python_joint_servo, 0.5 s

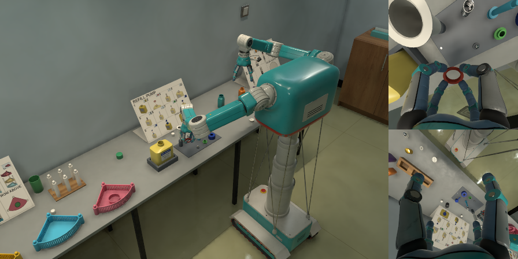R joints 92 8 -48 87 87 -115 6, 349 63 421, 0 0 -100, 0 100 0, 126, tips 0 -73 123, 72 0 123, 0 72 123, -72 0 123. L joints 23 72 -39 100 -109 77 -41, 384 463 112, 0 1 -100, 35 -94 -1, 35, tips 0 25 122, 24 0 122, 0 -24 122, -24 0 122. Torso joints 524. Base. Camera -946 1393 1396, 65 -48 -60, -61 -79 -3
right.servo_j([1.597, 0.136, -0.830, 1.526, 1.517, -2.011, 0.101])
right.gripper.move(0.126)
right.move_thumb(0.000, -0.073, 0.123)
right.move_index(0.072, 0.000, 0.123)
right.move_middle(0.000, 0.072, 0.123)
right.move_ring(-0.072, 0.000, 0.123)
left.servo_j([0.400, 1.259, -0.689, 1.748, -1.907, 1.339, -0.721])
left.gripper.move(0.035)
left.move_thumb(0.000, 0.025, 0.122)
left.move_index(0.024, 0.000, 0.122)
left.move_middle(0.000, -0.024, 0.122)
left.move_ring(-0.024, 0.000, 0.122)
torso.move(0.524)
base.move(0.000, 0.000, 0.000)

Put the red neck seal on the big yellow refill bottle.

left.servo_j([0.448, 1.408, -0.602, 1.509, -1.695, 1.388, -1.056])
left.gripper.move(0.020)
left.move_thumb(0.000, 0.022, 0.121)
left.move_index(0.021, 0.000, 0.121)
left.move_middle(0.000, -0.021, 0.121)
left.move_ring(-0.020, 0.000, 0.121)
